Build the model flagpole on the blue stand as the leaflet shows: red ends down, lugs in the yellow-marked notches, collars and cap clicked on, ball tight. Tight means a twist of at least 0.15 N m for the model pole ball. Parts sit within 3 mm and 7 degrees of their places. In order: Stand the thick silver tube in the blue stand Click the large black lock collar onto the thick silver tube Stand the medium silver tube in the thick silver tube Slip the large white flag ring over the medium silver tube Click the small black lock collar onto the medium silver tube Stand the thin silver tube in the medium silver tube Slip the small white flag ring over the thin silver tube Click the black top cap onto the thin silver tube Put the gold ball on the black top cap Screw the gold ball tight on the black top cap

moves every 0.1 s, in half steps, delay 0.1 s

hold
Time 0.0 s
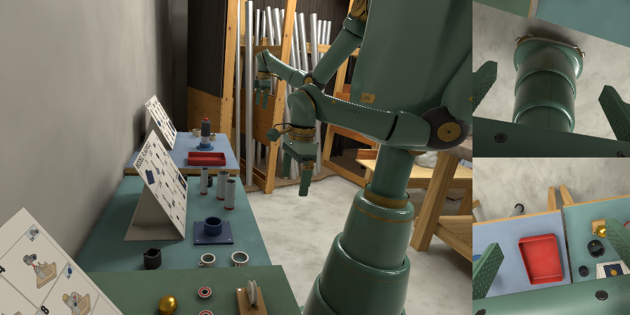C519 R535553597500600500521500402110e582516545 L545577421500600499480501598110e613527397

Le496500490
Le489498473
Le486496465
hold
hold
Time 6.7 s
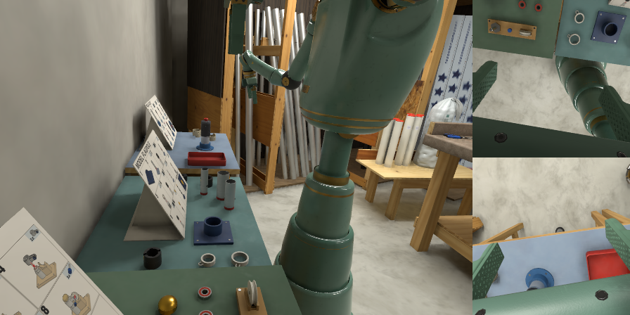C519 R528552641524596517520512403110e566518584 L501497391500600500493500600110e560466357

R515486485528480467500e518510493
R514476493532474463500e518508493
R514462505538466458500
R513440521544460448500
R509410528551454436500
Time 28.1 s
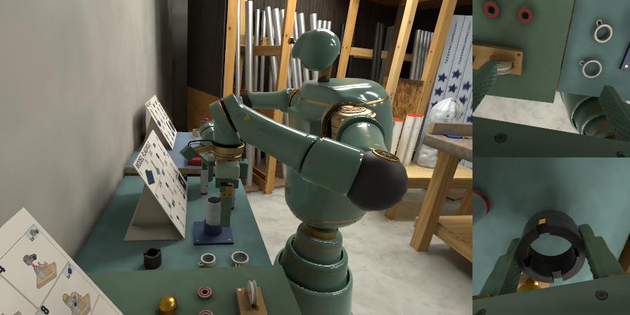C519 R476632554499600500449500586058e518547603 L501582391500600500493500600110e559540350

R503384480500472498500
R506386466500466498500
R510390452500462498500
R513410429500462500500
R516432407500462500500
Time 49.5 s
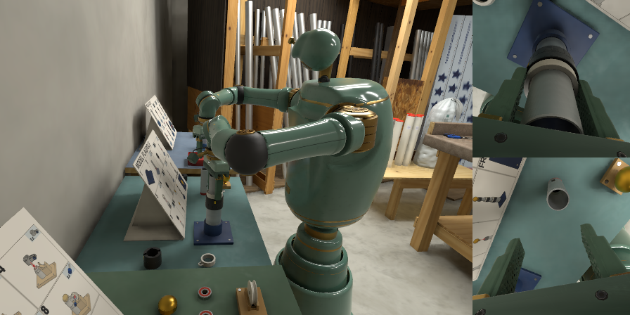C519 R477597525500600500564500577062e507540591 L491606457500600500457500590052e511545388

L502504500500500500523
hold
hold
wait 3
L500500500
hold
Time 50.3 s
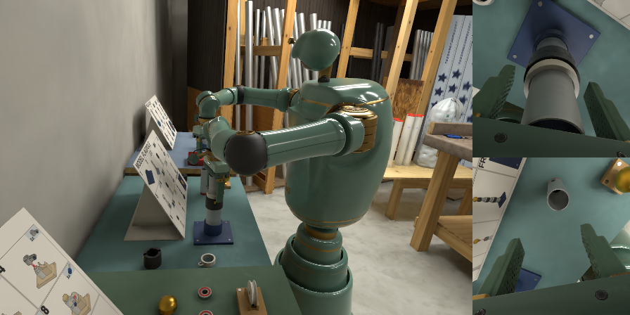C519 R476597525500600500564500577062e507540591 L491607457500600500457500590075e511546389

L500494500
L500482500
L500462500
L502436500
L498416496e500446498
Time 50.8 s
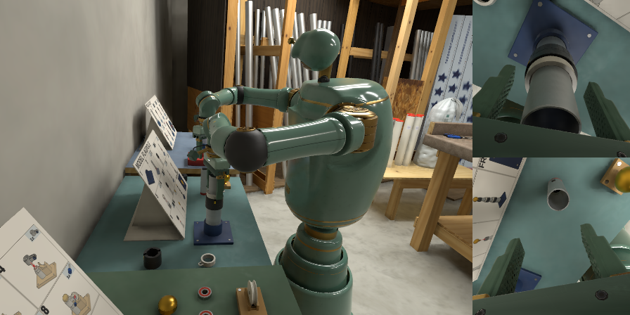C519 R476597525500600500564500577062e507540591 L490603457499600500457500590075e511543388

L487408483500498500500e506444490
L469420467e513454483
L447462444500498498500
L429508427500496498500
L424538418
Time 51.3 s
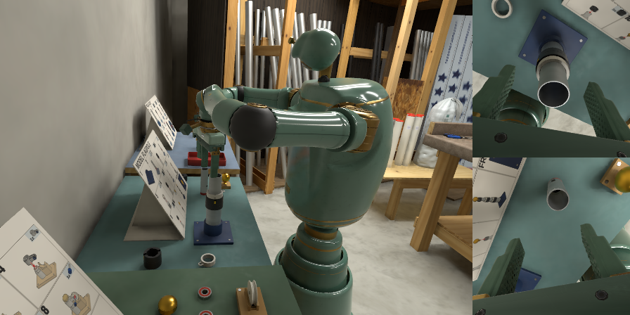C519 R477597525500600500564500577062e507540591 L484584450499600500456499590075e513531384

L424548420498496500500
L424554420498494502500
L427556423
L433562425500496502500
L437570431500496502500
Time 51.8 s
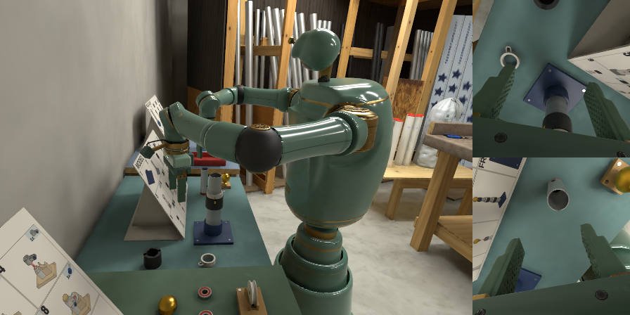C519 R476597525500600500564500577062e507540591 L465594431501600500453500588075e516541380

L447580444498496502500
L458586458498496502500
L471590471
L485588481
L494570492
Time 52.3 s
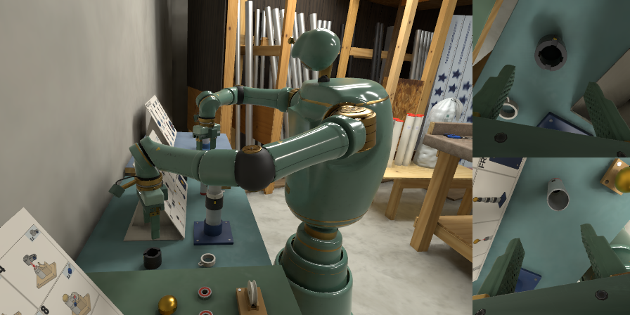C519 R476597525500600500564500577062e507540591 L450617415501600500450500586075e515553385

L498546500
L500522502500498502500
hold
L502500500500500502500
hold
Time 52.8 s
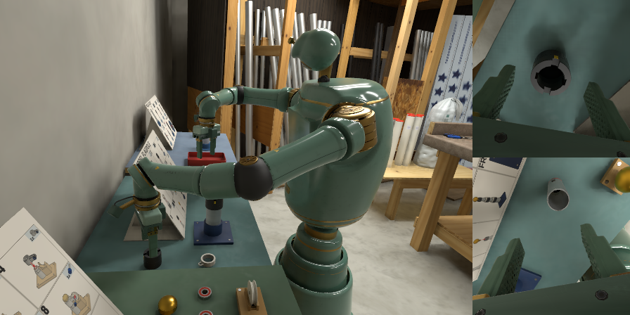C519 R476597525500600500564500577062e507540591 L449627414500600500449500586075e515559387

hold
hold
hold
L504514504
L508530506
L508546506
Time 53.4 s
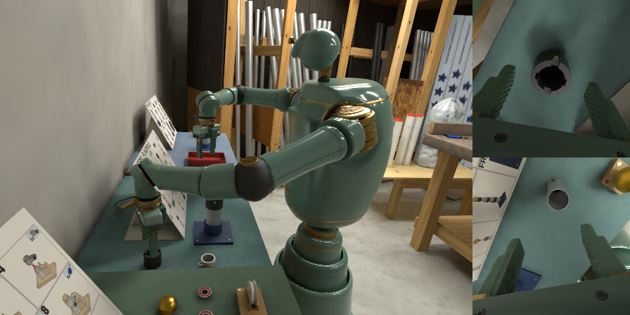C519 R476597525500600500564500577062e507540591 L450629414500600500449500586075e515560387

L504554504
L502546500
L502532500
L502516500
hold
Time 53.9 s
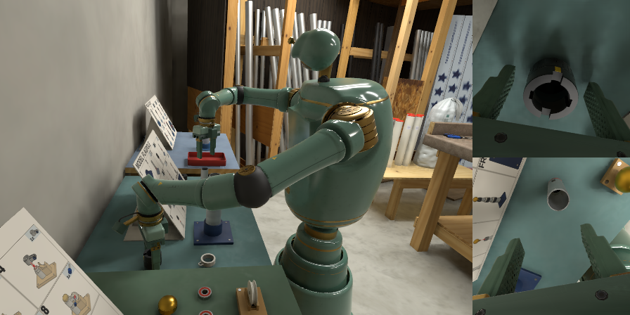C519 R476597525500600500564500577062e507540591 L450640415500600500449500586075e515566391

hold
hold
L500498500
L500498500500500500460
L500498500500500500460
L500498500500500500460
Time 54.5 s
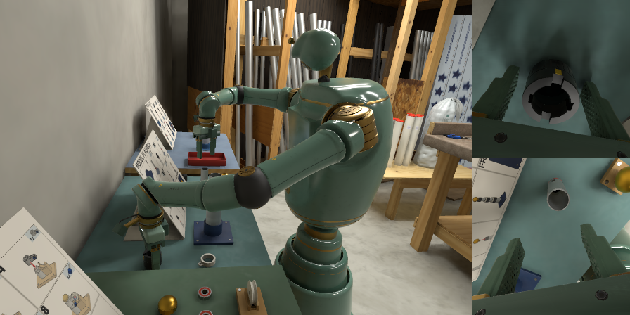C519 R476597525500600500564500577062e507540591 L451641415500600500449500586052e516566391

L502498500500500500490
L502496500500500500490
L500482500500500500490
L500464500500502500500
L502438502500510500500
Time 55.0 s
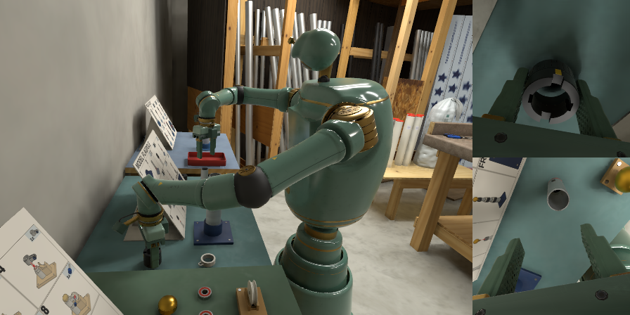C519 R476597525500600500564500577062e507540591 L450639415500600500449500586049e516565390

L506418504500522500500
L510398508500544500500
L515388517500564498500
L525388527500574498500
L532392536500578498500
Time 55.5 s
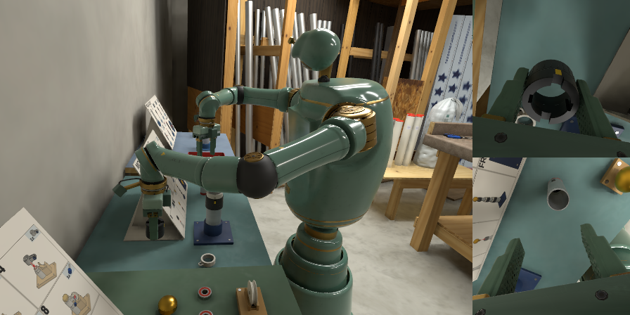C519 R476597525500600500564500577062e507540591 L453614418499600500484500599049e516556383

L542402546500578498500
L552410556500578498500
L561420567500580498500
L565430571500578498500
L567436575500578498500
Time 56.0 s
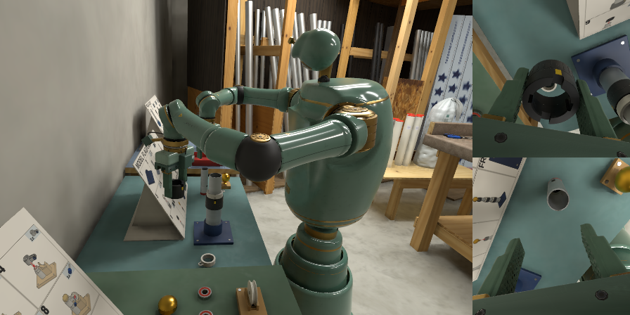C519 R476597525500600500564500577062e507540591 L466591432499600500553501585049e516545380

L569436577500580498500
L569442575500578498500
L569448575500574498500
L565466571500558498500
L557486563500540498500e480496535
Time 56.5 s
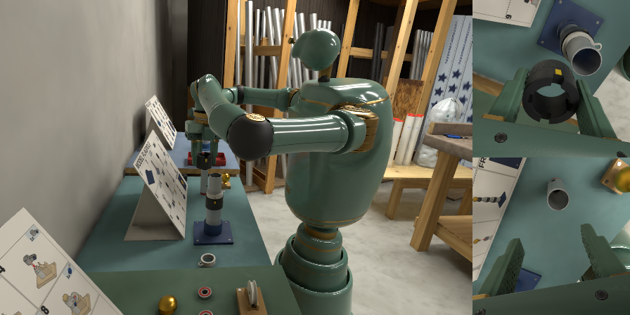C519 R476597525500600500564500577062e507540591 L484576452499600500595501531049e512536386

L538508542500522498500e487514523
L517522517500508498500
L506520504
hold
hold
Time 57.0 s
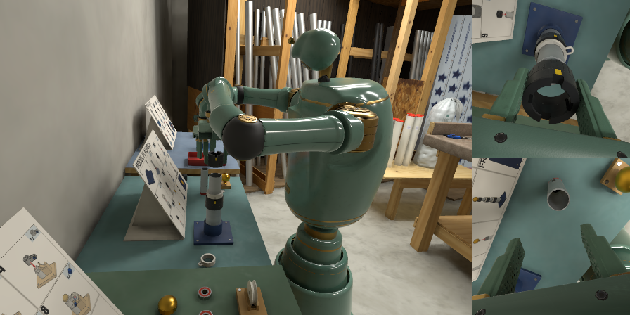C519 R476597525500600500564500577062e507540591 L490579459500600500598500518049e509538391

hold
hold
L502514496500502500500
L504530492498502500500
L504534492
L502532494498500502500
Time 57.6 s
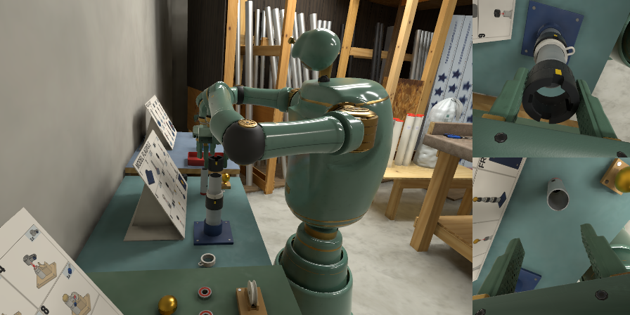C519 R476597525500600500564500577062e507540591 L491583458501600499599500517049e509541391

L502526498
L502520500
L502510500
hold
hold
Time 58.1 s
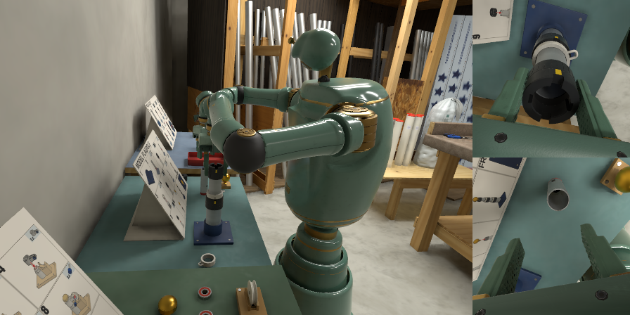C519 R476597525500600500564500577062e507540591 L491588458500600498599500517049e510545390

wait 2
L500508500
L500516500
L502520500
L502520500
L502518500e502524502
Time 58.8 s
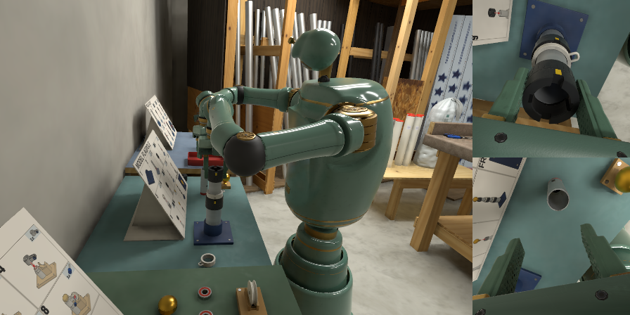C519 R476597525500600500564500577062e507540591 L491591458500600498599501517049e510547390

L502518498
L500518498
hold
L500510498
L500504498
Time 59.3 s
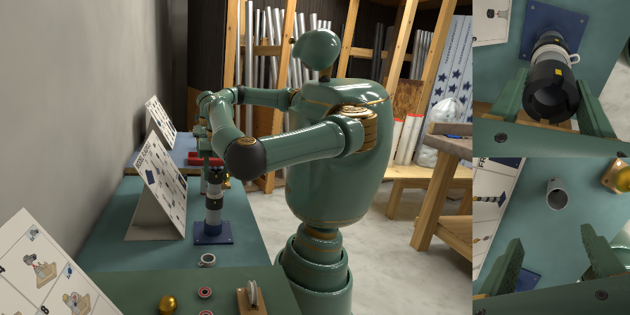C519 R477597525500600500564500577062e507540591 L491592458499600499599501517049e511550390

L500502498
hold
hold
R500498500500500500496 L502502500498500500520
R500500500
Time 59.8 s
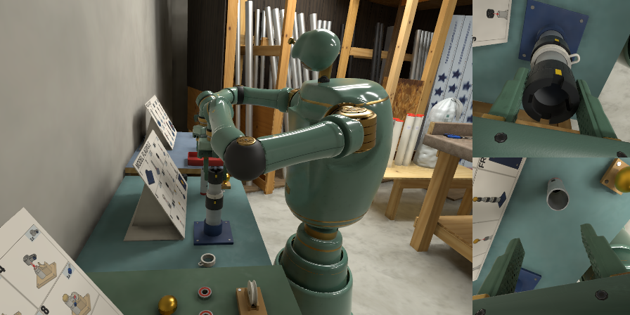C519 R476597525500600500564500577059e507540591 L491592458500600499599500517049e511549390

L500502500
hold
R500504504500490500500 L502490500
R497514514500472500500 L502472500
R495526524500452500500 L500448494
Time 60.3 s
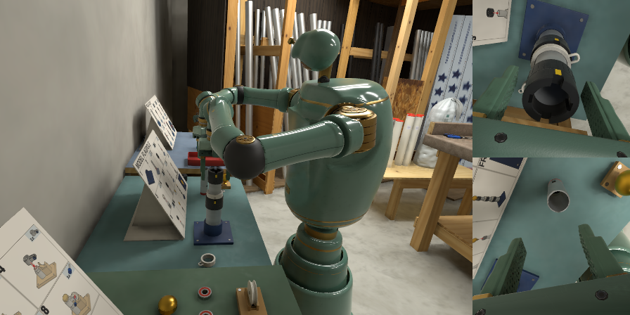C519 R476598526500600500559500580058e507540591 L491591457500600498599500517069e510549390

R495534526500434500500 L503426486
R495536520500432500500 L508432462
R497534512500446500500 L513466427e537482440
R500524504500466502500 L514498403e554512422
R500510500 L517518397
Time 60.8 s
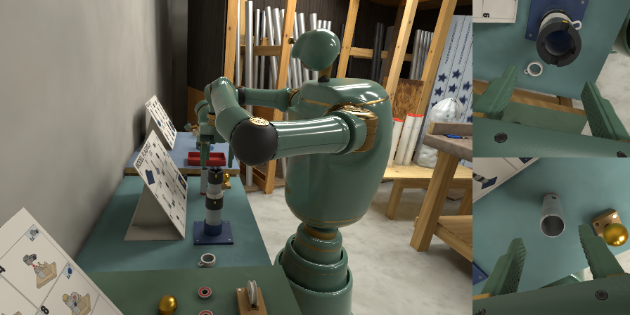C519 R475607531501600500511500599058e509541593 L492578446499600498599501517069e514538383

L516528403
L516532407
L514534407
L516534407
R502500500 L516534407
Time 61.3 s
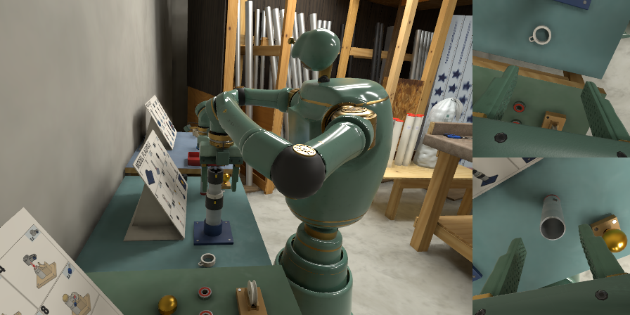C519 R475608531500600500509500600058e509541594 L496586421500600499599500517069e532544363

L514532409
L514534409
L516532415
L513526427
L508518446
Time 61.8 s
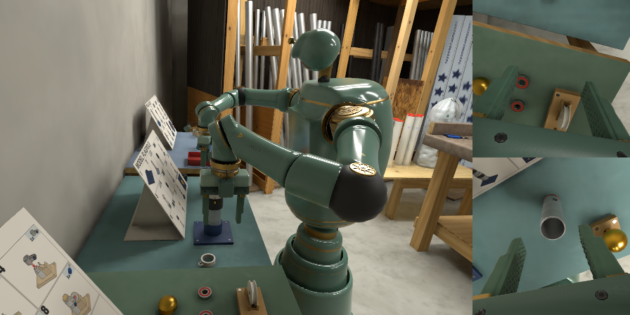C519 R475608531500600500509500600058e509542594 L500595397500600498599500517069e554547352

L505510468
hold
hold
L500500500
hold
hold
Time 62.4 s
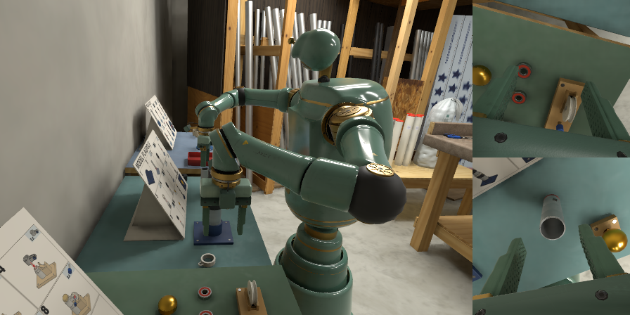C519 R475608531500600500509500600058e509542594 L501597391500600498599500517069e560546350

R502518502500492500500
R502538502500484500500
R502556502500478500500
R500562502498476500500
R502556502498482500500
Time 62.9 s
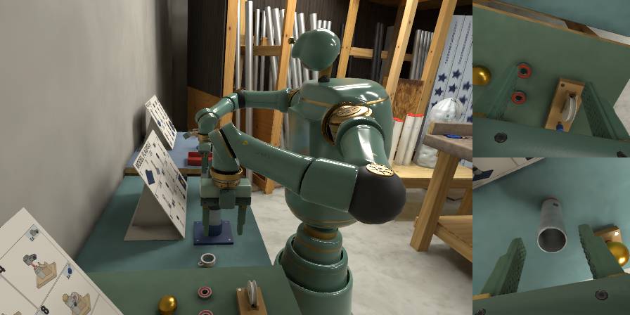C519 R475617531500600500496500600058e509545593 L501597391500600498599500517069e560546350

R502540500500494500500 L502498500
R500518500
R500504500
hold
hold
R500500500500500500460
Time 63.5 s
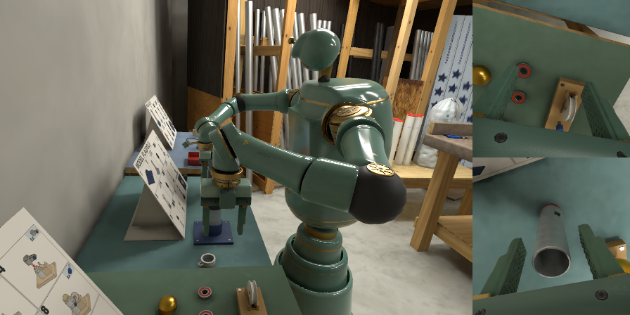C519 R475624531500600500491500600058e509549592 L501597391500600498599500517069e560546350

R500500500500500500460
R502498500500500500460
R502498500500500500490
R500488500500500500490
R500472500500500500490
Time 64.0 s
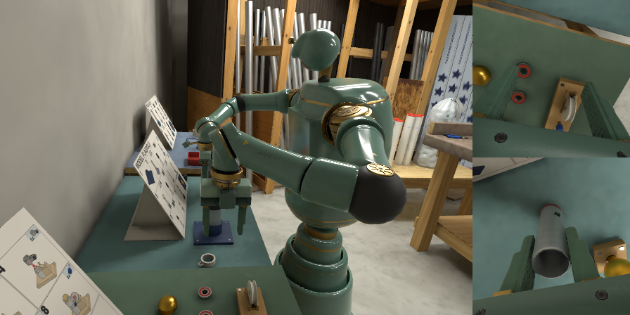C519 R475624531501600500491500600031e509549592 L501597391500600498599500517069e560546350

R502448490500502500500
R507426474500506500500
R510412454500514500500
R517408435500524500500
R520410419500532500500
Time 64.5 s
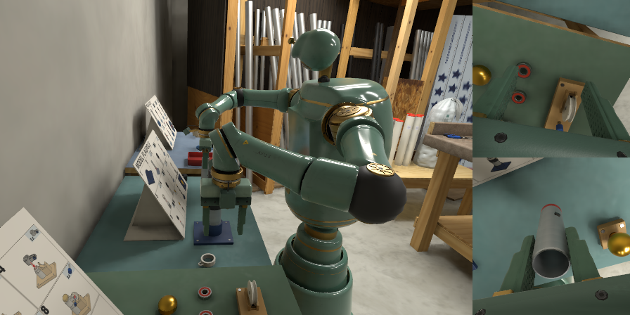C519 R476606524500600500499500600031e507542591 L501597391500600498599500517069e560546350

R520416411500532500500
R520420409500532500500
R522422409500534498500
R522420405500534500500
R522420405500532500500
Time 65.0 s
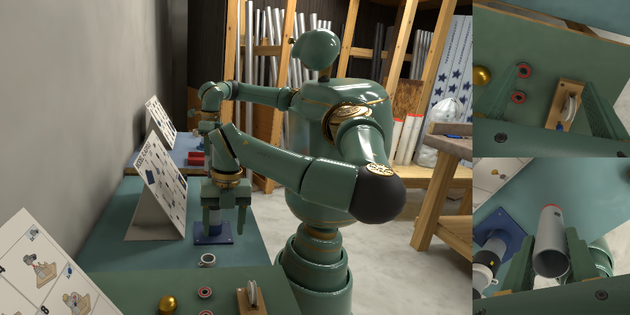C519 R482584500500600500530500595031e498533573 L501597391500600498599500517069e560546350

R522422405500532500500
R522422407500534500500
R522422407498532500500
R522424405498532502500
R522438407500528502500
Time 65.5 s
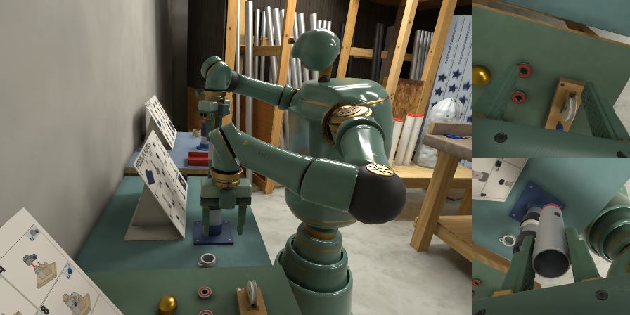C519 R487563475501600500557500582031e494521548 L501597391500600498599500517069e560546350

R522456413500520500500
R517482431498514500500
R508512462
R503522488
R500512500
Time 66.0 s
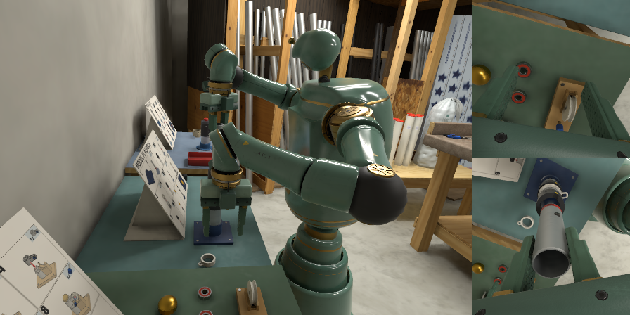C519 R492558457501600500568500573031e498516528 L501597391500600498599500517069e560546350

hold
hold
hold
R500512502
R500524502500498502500
